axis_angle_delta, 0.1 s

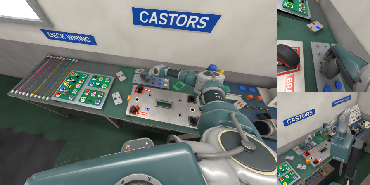R 629 -149 29, -6 10 -99, 84 55 0, 1, tips 17 34 106, 18 57 108, 7 43 71, -10 40 64, -21 39 58. Base. Head -10 60. Camera 127 -10 717, 49 -9 -87, -17 -98 0

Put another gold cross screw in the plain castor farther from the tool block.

position: -0.8 -0.6 1.2; rotation: 0.11 0.02 0.99 2.1; gripper: 0.0; thumb: 0.0 0.1 0.0; index: 0.0 -0.2 -0.1; middle: 0.0 0.0 0.1; ring: 0.0 0.0 0.0; little: 0.0 0.0 0.0
base: 0.0 0.0 0.0
head: 0.1 -0.1
